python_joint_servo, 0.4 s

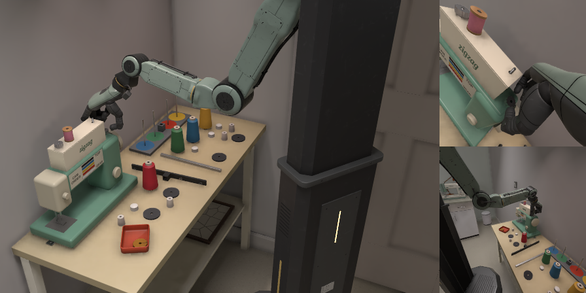R joints -33 19 82 15 -66 -25, 558 390 235, 0 0 -100, 56 83 0, 23, tips 22 27 129, 22 86 131, 8 53 89, -13 49 80. Torso joints 841. Base. Camera -918 764 1102, 74 -41 -54, -48 -88 0
arm.servo_j([-0.576, 0.324, 1.423, 0.261, -1.155, -0.435])
arm.gripper.move(0.023)
arm.move_thumb(0.022, 0.027, 0.129)
arm.move_index(0.022, 0.086, 0.131)
arm.move_middle(0.008, 0.053, 0.089)
arm.move_ring(-0.013, 0.049, 0.080)
torso.move(0.841)
base.move(0.000, 0.000, 0.000)

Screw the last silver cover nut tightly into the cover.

arm.servo_j([-0.576, 0.322, 1.383, 0.266, -1.112, -0.449])
arm.move_thumb(0.022, 0.028, 0.129)
arm.move_ring(-0.013, 0.048, 0.079)
